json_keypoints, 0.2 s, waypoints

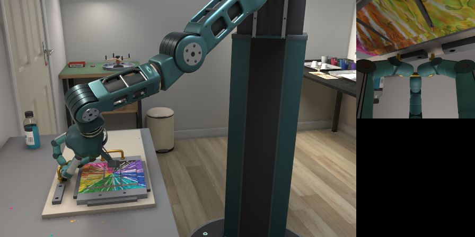R 414 -456 749, -2 -64 -77, 85 -41 32, 8, tips 0 -12 135, 11 6 134, -11 6 136. Base. Camera 1083 68 1150, -90 -29 -32, -30 95 -1
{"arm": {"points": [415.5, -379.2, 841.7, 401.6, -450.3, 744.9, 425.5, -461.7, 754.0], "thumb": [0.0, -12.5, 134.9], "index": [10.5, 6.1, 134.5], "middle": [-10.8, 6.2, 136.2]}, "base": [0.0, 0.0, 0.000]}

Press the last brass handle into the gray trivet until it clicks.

{"arm": {"points": [414.6, -377.8, 855.1, 405.1, -450.6, 759.7, 422.3, -458.6, 766.1], "thumb": [0.0, -9.0, 132.6], "index": [4.7, 3.2, 130.4], "middle": [-2.8, 1.2, 130.4]}, "base": [0.1, 0.0, 0.000]}
